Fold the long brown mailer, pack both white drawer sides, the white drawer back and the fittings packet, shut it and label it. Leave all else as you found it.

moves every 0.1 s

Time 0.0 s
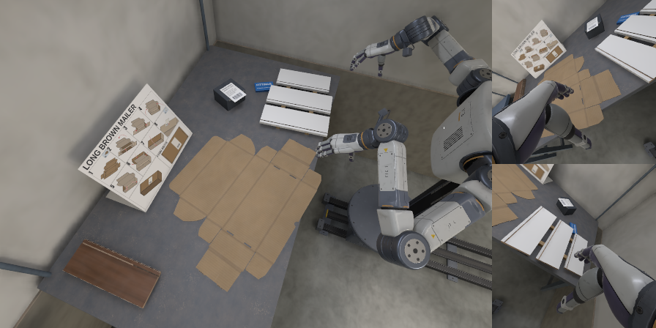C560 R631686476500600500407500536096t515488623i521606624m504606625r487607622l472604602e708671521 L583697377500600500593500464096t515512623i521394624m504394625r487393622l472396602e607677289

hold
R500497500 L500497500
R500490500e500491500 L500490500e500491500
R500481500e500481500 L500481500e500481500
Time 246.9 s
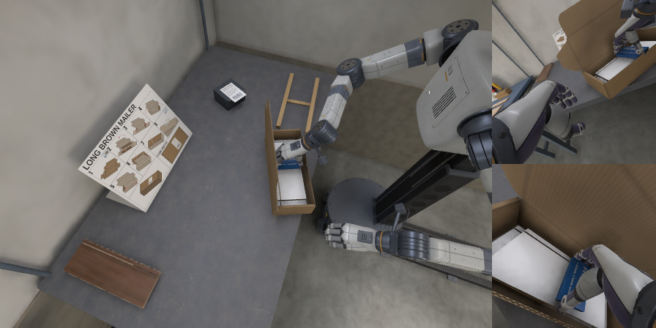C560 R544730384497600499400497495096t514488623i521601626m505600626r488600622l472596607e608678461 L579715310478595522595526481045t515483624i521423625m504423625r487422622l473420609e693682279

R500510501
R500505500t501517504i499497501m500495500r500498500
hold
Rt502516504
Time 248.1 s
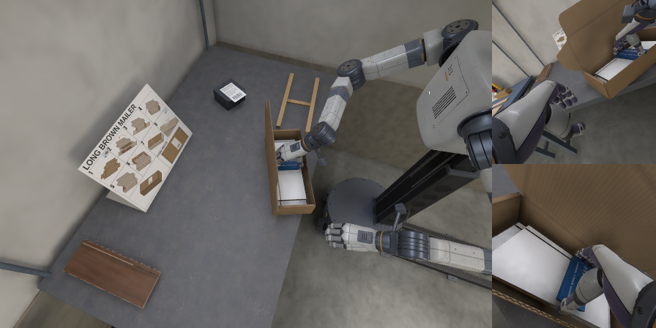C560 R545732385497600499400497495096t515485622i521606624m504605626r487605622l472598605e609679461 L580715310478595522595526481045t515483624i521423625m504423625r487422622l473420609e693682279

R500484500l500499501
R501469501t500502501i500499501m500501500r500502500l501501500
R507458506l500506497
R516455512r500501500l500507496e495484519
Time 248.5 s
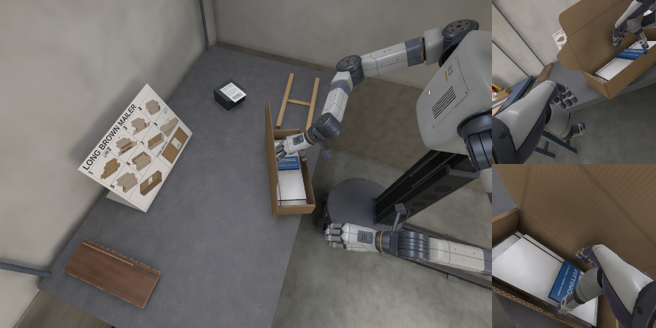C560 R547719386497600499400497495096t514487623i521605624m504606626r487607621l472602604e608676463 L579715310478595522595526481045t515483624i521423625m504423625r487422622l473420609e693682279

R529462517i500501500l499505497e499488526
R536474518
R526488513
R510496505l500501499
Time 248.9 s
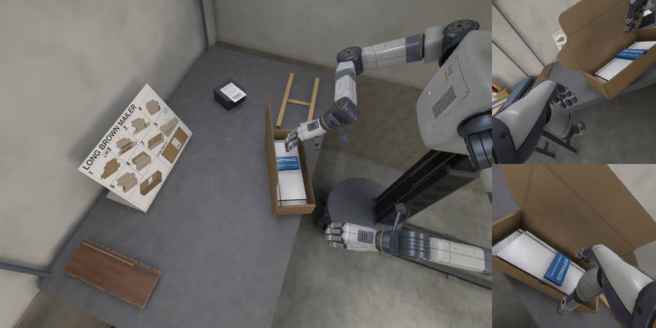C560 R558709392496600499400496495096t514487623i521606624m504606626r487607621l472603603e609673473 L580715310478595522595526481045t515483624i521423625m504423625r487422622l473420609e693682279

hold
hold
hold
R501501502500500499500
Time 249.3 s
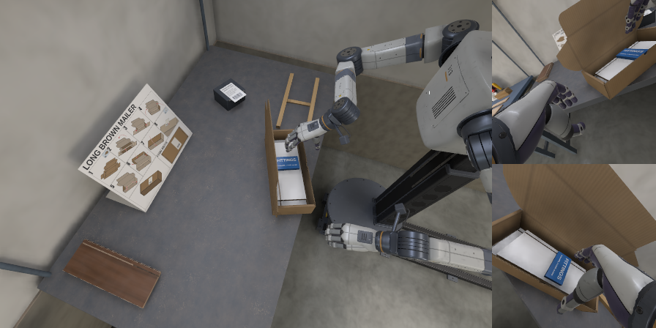C560 R558710392497600499400497495096t515487623i521606624m504606626r487607621l473601604e609673473 L580715310478595522595526481045t515483624i521423625m504423625r487422622l473420609e693682279

R501503506498500496500
R502507512495501493500e509508512
R503509518492501490500e516514518
R504510525489501488500e521517523
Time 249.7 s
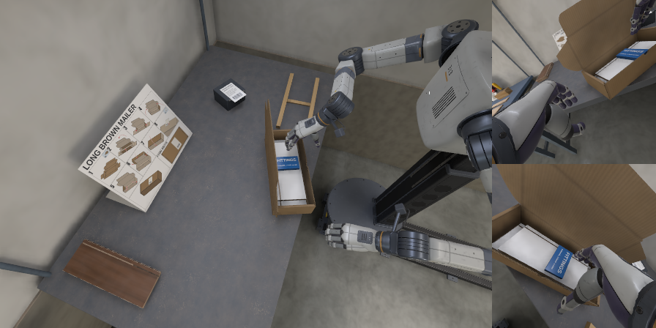C560 R559712397508599491400508496096t515487623i521606624m504606626r487607621l473601604e612676477 L579715310478595522595526481045t515483624i521423625m504423625r487422622l473420609e693682279

R505510532486502487500e527518529
R506510539483503486500e534519533
R507507546480504487500e541519536
R507503553479505490500e546516538
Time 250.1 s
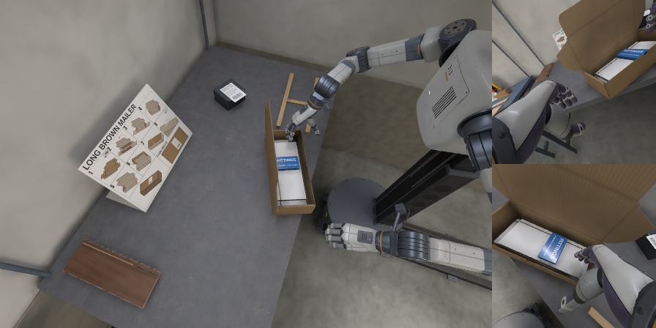C560 R562715413525591466403525496096t515487623i521606624m504606626r487607621l473601604e626684490 L579715310478595522595526481045t515483624i521423625m504423625r487422622l473420609e693682279

R507498560478506493500e551512539
R508493566478507497500e554507539
R508487572480508500500e556501538
R509480573483509504500e555495535
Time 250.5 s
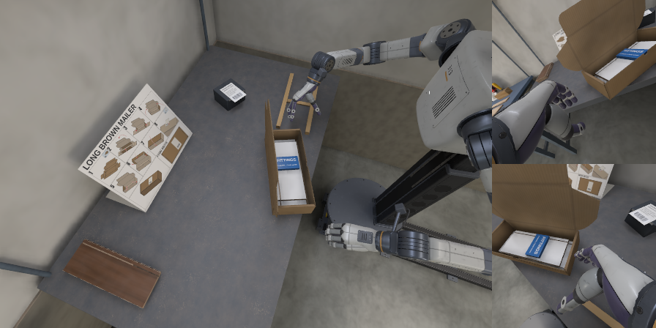C560 R566711440523575438404527498096t515487623i521606624m504606626r488607622l473601604e648687506 L580715310478595522595526481045t515483624i521423625m504423625r487422622l473420609e693682279

R509474573486509507500e554488533
R511470568489508509500e549483529
R510466562491508510500
R510465556494507510500
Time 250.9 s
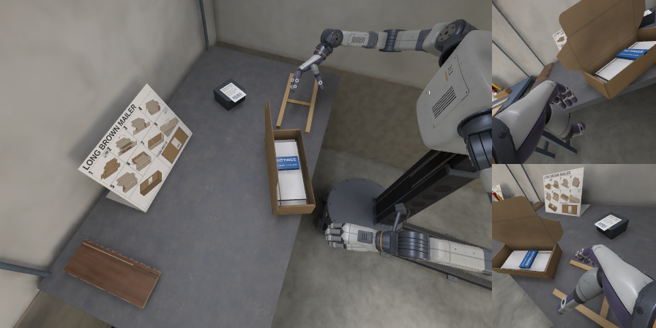C560 R569697467504567426401514507096t515487623i521606624m504606626r487607622l473601604e669681518 L580715310478595522595526481045t515483624i521423625m504423625r487422622l473420609e693682279

R509466546496506510500
R508468537498504509500
R506473527499503507500e518482510
R504480519499502505500e512485508
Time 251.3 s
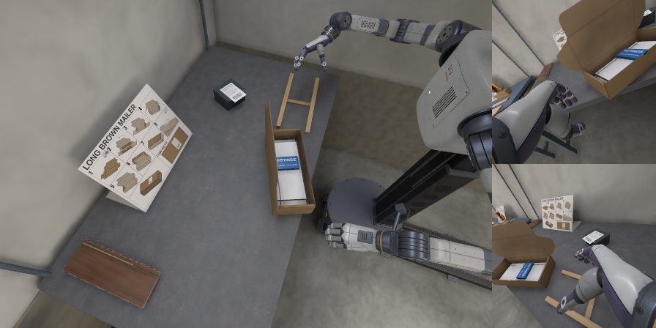C560 R572685481492565424401502512096t515487623i521606624m504606626r487607622l473601604e679673524 L580715310478595522595526481045t515483624i521423625m504423625r487422622l473420609e693682279

R502488511499501503500e507490505
R501495504
hold
R499500500500500500500
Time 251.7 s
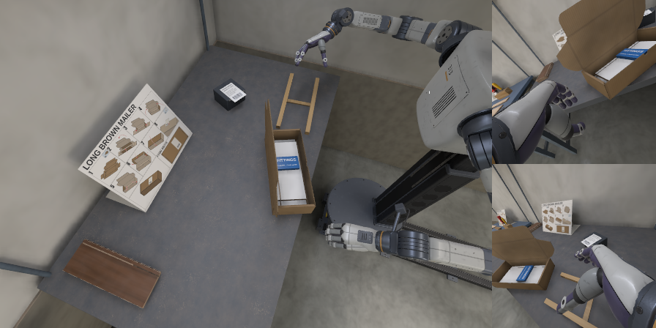C560 R572682483491564424401500513096t515487623i521606624m504606626r487607622l473601604e681670525 L580715310478595522595526481045t515483624i521423625m504423625r487422622l473420609e693682279

hold
R500501500 B500500501
B500500509
B499501526
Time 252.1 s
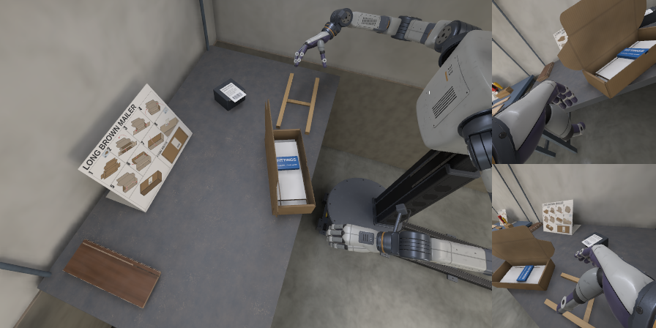C560 R571683481492564424401500511096t515487623i521606624m504606626r487607622l473601604e680670525 L581715308478595522595526483045t515483624i521423625m504423625r487422622l473420609e694682279

B499501545
B498500556
B498500559
B498501554
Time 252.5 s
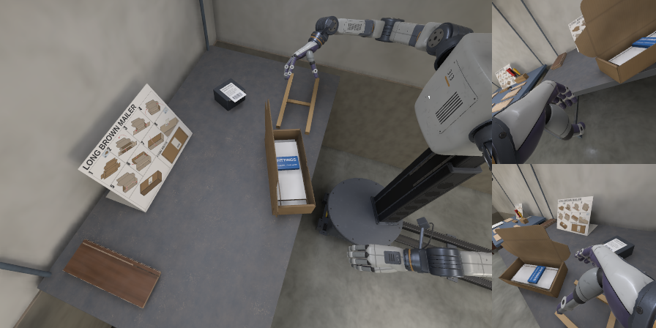C560 R558683461504564423400500495096t515487623i521606624m504606626r487607622l473601604e661670523 L596715292475595518597526498045t515483624i521423625m504423625r487422622l473420609e711682281

B499500542
B499500522
hold
hold
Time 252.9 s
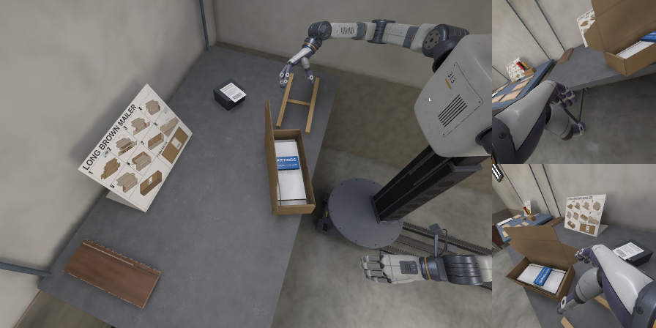C560 R555683454509564424401500489096t515487623i521606624m504606626r487607622l473601604e651670520 L602715287474595517596526504045t515483624i521423625m504423625r487422622l473420609e720682283

hold
hold
hold
hold
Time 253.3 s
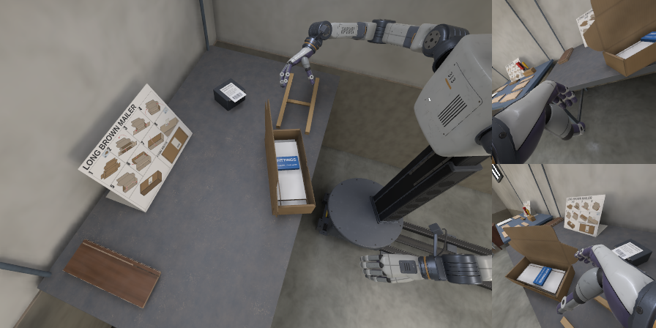C560 R555683454508564424401500489096t515487623i521606624m504606626r487607622l473601604e651670520 L602715287474595517597526504045t515483624i521423625m504423625r487422622l473420609e720682283

R500503500e500503500 L500503500e500503500
R500511500e500511500 L500511500e500511500
R500519500e500519500 L500519500e500519500
R500524500e500523500 L500524500e500523500
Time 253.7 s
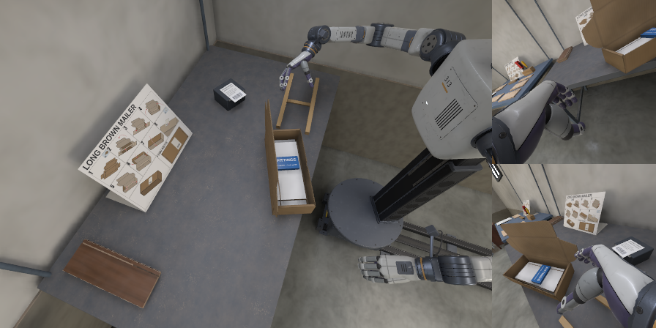C560 R555688454508564424401500489096t515487623i521606624m504606626r487607622l473601604e651674520 L602721287474595517597526504045t515483624i521423625m504423625r487422622l473420609e720686283

R500524500e500523500 L500524500e500523500
R500521500e500522500 L500521500e500522500
R500513500e499515500 L500513500e500515500
hold
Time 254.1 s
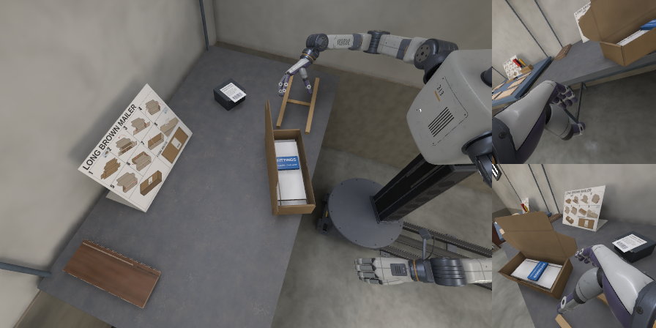C560 R555696454508564424401500489096t515487623i521606624m504606626r487607622l473601604e651683520 L602728287474595517597526504045t515483624i521423625m504423625r487422622l473420609e720695283

hold
hold
hold
R488492505498495508500t500505501i500496501m500496499r500495500l499495503 L483487503505506502500t500501500
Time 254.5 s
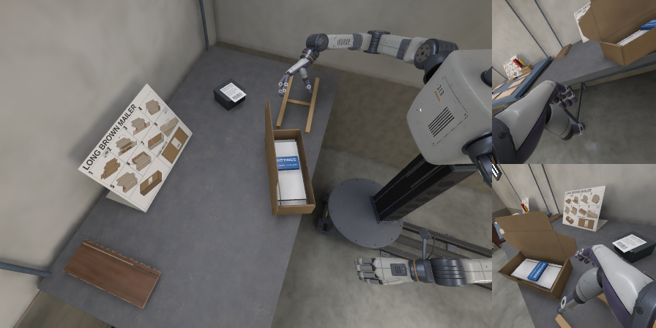C560 R555695454508564424401500489096t515487623i521606624m504606626r487607622l473601604e651683520 L602727287474595518597526503045t515483624i521423625m504423625r487422622l473420609e720695283

R475483510495490515500t500512501i500489501m500488499r500488500l500489505 L465473506510512504500
R468479513494487519500m500488500r500488500l500489505 L455466506512515505500
R467479512494487519500t501514500i501488500m500487500r500488500l500489502 L455467507512514505500
R468479511494487520500t500513500i501488500m500487500r500488500l500489501 L456467508512514506500
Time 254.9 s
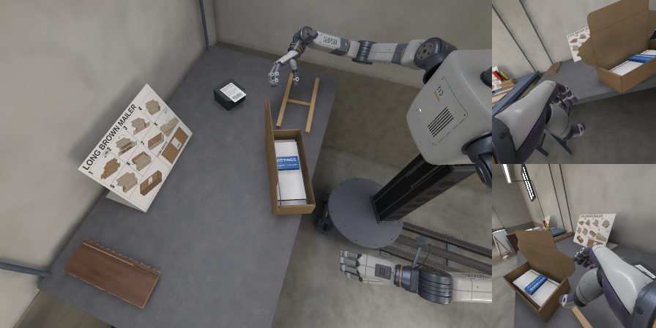C560 R542686459506559420408472472073t515503624i521591625m504591625r488592622l473586610e640691512 L584714291473588538594533489045t515484624i521423625m504423625r487422622l473420609e702692268

R469481508494487519500t500514500i500488500m500488500r500488500l500496500 L458467508512514506500
R467488499494487519500t500511500i500488500m499489500r500488500l500496500 L456466507512515506500
R465496488494487519500t501508500i500497500m500499500r500494500l500500499 L455467507512515506500
R467503479494487520500t500502500i500496500m500496500r500496500l500497500 L455468507512514506500
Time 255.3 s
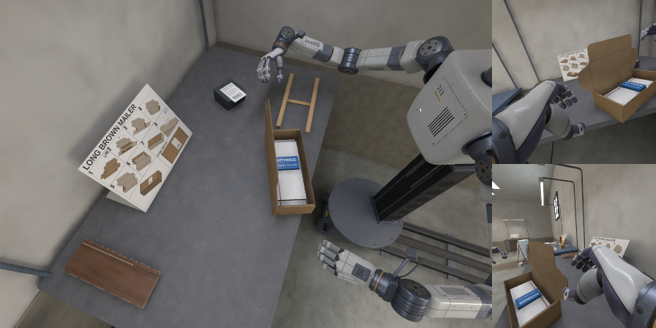C560 R528682457506554416426446460050t515516624i521580625m504581625r488579622l473581609e621692499 L566700295477578558587543476045t515484624i521423625m504423625r487422622l473420609e680690261

R471505477494488519500t500507500i500495500 L456467507513514505500
R483504484496493512500t501517497i500489498m500493499 L456466507512514505500
Rt500504500i500498500m500499500 L455467509512514506500
Rt500494500i500503500 L454472513512514506500
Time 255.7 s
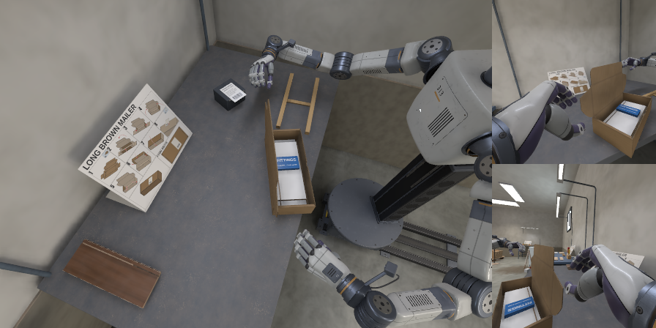C560 R522683451506550414439434457035t516525623i521573625m504576625r488578622l473580609e609690489 L548686298486565575578554467045t515484624i521423625m504423625r487422622l473420609e652692264

Rt499489502 L453479518512514506500
L451491524512514506500
L455502526511513505500
L472504519507508503500
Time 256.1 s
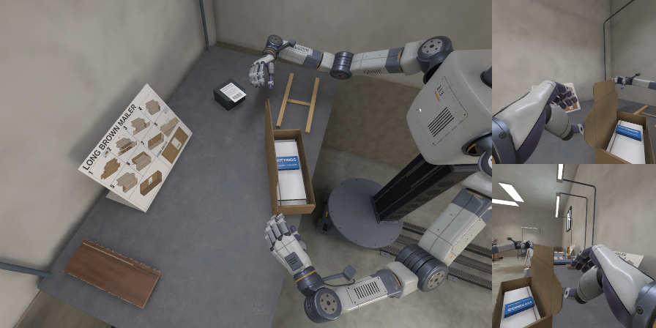C560 R522683452506551414438434457047t515516625i521577625m504577625r488578622l473580609e610690489 L529683309498551586566565463045t515484624i521423625m504423625r487422622l473420609e623690279

L491502507
L501500499
hold
L500501499500500500500
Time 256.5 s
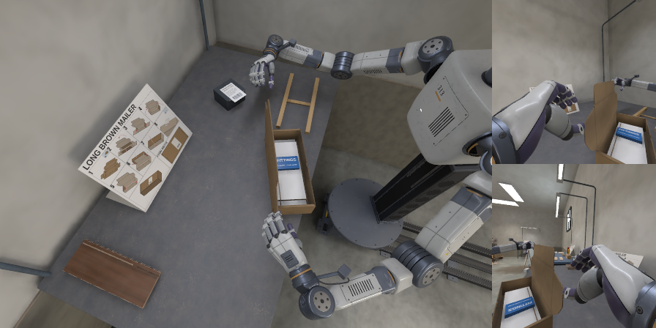C560 R522683452506551414438434457047t515516625i521577625m504577625r488578622l473580609e610690489 L529683309498551586566566463045t515484624i521423625m504423625r487422622l473420609e619689281

hold
R498501501
R499500501 L500499500
hold
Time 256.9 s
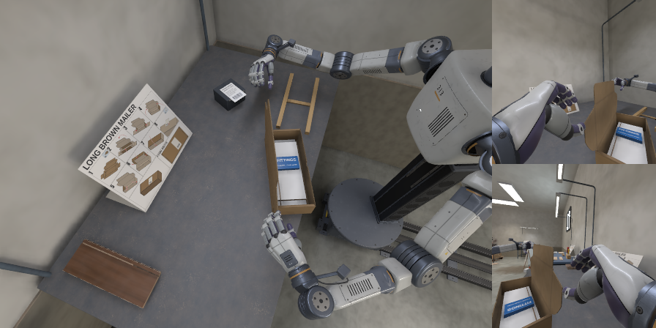C560 R522683452506551414438434457047t515516625i521577625m504577625r488578622l473580609e609690489 L529683309498551586565566463045t515484624i521423625m504423625r487422622l473420609e619689281

hold
hold
R498500478500500499500 L496499521500500499500
R497499455500500497500 L493498541500500497500
R498499442501500496500 L493499552500500496500
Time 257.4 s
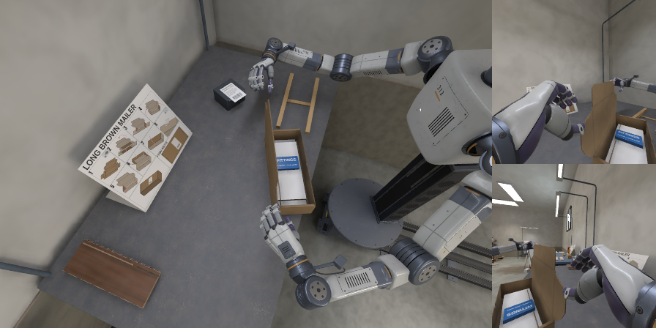C560 R521683443507550414437435457047t515516625i521577625m504577625r488578622l473580609e609692486 L527683317499551586567565463045t515484624i521423625m504423625r487422622l473420609e619691284

R500499443501500496500e501512486 L495500552500500496500
R503500448500500498500 L497501550
R504500453499500500500 L498500546500500501500e500510511
R502501471499501507500 L500500528500499507500
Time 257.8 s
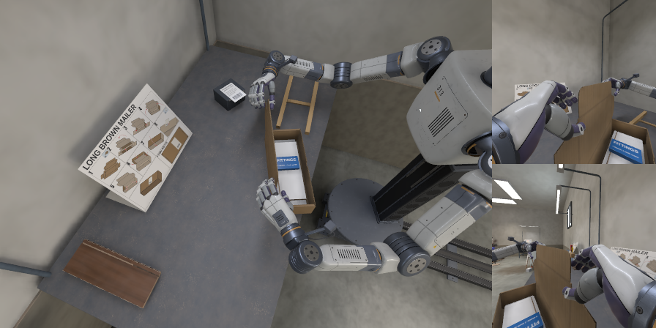C560 R522683421509551414435438456047t515516625i521577625m504577625r488578622l473580609e609697479 L526683338501551586568563462045t515484624i521423625m504423625r487422622l473420609e618696289

R501501489499501513500 L501501510500499513500
R502502499499500516500 L501501501500500516500
R502501501499500517500 L501501500499500517500
R501502501499500517500 L502503500499500517500
